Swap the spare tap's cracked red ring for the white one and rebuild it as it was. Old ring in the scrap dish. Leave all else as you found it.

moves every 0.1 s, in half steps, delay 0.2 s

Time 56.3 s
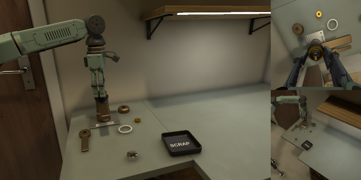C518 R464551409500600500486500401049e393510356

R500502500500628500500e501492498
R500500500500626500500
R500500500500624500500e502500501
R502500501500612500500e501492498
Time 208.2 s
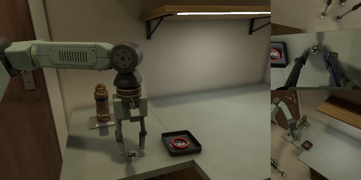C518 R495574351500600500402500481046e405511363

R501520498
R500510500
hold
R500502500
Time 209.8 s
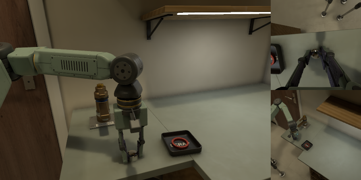C518 R495579351500600500402500481032e405513364

R477388544499506502500
R466390560499508502500
R457402578500508500500
R451416589500508500500
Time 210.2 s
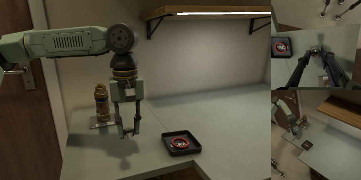C518 R493559355500600500401500483032e402506360

R446432601502508501500
R441444607500508503500
R438458614500508503500e488492490
R435470618502508501500e490476484
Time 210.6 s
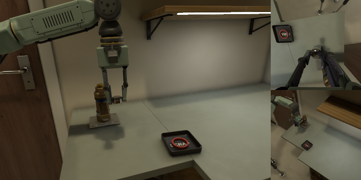C518 R483542373501600500401501489032e397504357

R436484613503506500500e496482489
R440492609503506500500
R452506587502504501500
R468514562
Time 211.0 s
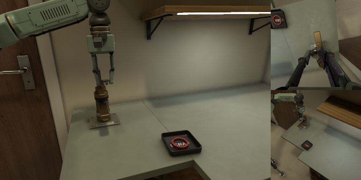C518 R471534395501600499400500494032e395502354

R483512530
R494506511
hold
hold
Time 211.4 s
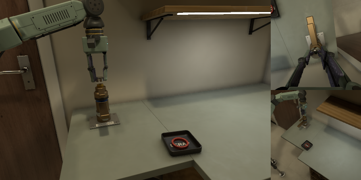C518 R464536409500600499400500496032e396504356

R500510500
R500518500500502500500
R500524500
R500522500
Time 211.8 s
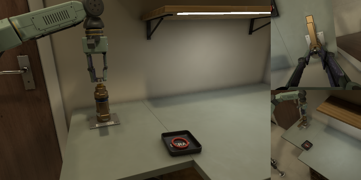C518 R463537409500600500400500496032e396504356

R500518500
R500512500
hold
hold
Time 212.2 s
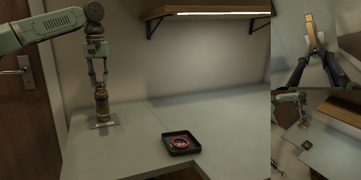C518 R463541409500600500400500497032e395506356

R500506500
R500510500
R500514500
R500520500
R500524500
R500528500
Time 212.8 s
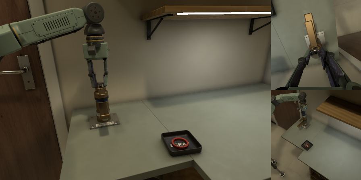C518 R463542409500600500400500497032e395507356

hold
hold
R500518500
R500508500
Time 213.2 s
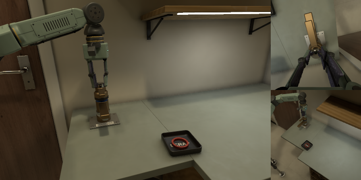C518 R464542409500600501400500497032e395507356

R501502498
R501498498
hold
hold
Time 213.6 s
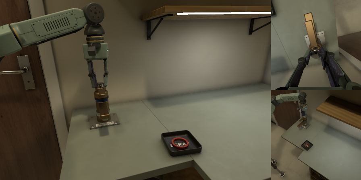C518 R464542409500600500400500497032e395507356

R498496499499500502510
R498496499499500502506
R500498500
hold
R500490500500500500508
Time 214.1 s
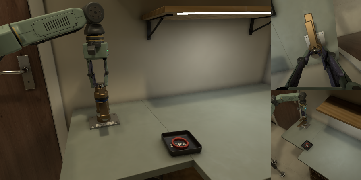C518 R463541409500600500400500497038e395507356

R501468498
R506444479
R516430449
R524428416500500500540
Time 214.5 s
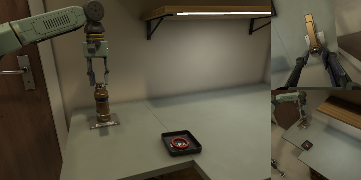C518 R463539409500600500400500497044e396505356

R529438397500498500540
R528452399500500500540
R522468420499500502540
R515482450497500500536
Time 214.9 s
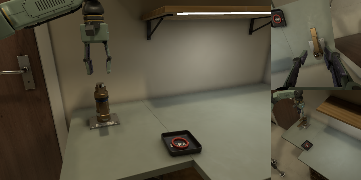C518 R468525394500600501400500496056e395498352

R506494479
R501500496
hold
hold
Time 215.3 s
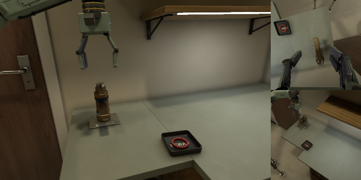C518 R471520382500600501400500497091e395494349

hold
hold
hold
hold
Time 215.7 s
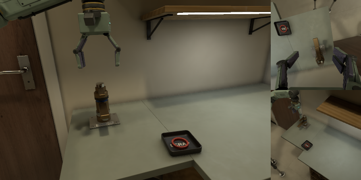C518 R471520382500600500400500497100e395494349

hold
hold
hold
hold
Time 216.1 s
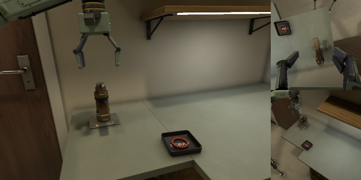C518 R471520382500600500400500497100e395494350

hold
hold
hold
hold
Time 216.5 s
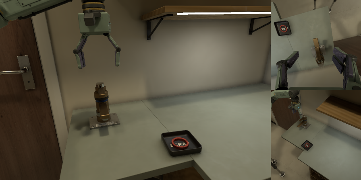C518 R471520382500600500400500497100e395494350

done
